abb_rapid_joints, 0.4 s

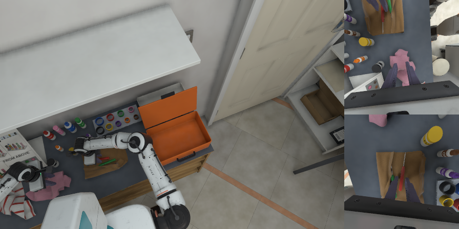R joints 91 -3 -114 67 101 -69 -9, 483 42 31, -1 0 -100, 97 -24 -1, 25. L joints 100 56 -108 108 93 -79 -40, 438 271 112, 0 -1 -100, -100 1 0, 30. Torso joints 354. Base. Camera 63 -234 1281, 38 -15 -91, -38 -93 -1
T_ROB_R: MoveAbsJ [91.1,-2.7,-113.9,66.9,101.3,-68.9,-9.1], vmax, fine, tool0;
T_ROB_R: g_MoveTo 24.5;
T_ROB_L: MoveAbsJ [100.0,56.4,-107.7,108.2,92.6,-79.0,-40.1], vmax, fine, tool0;
T_ROB_L: g_MoveTo 29.7;
Set_torso [354.1];
Set_base [0.0,0.0,0.0];

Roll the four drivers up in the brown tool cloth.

T_ROB_R: MoveAbsJ [89.1,-3.1,-114.5,65.6,100.0,-67.7,-10.0], vmax, fine, tool0;
Set_base [-0.1,0.0,0.0];
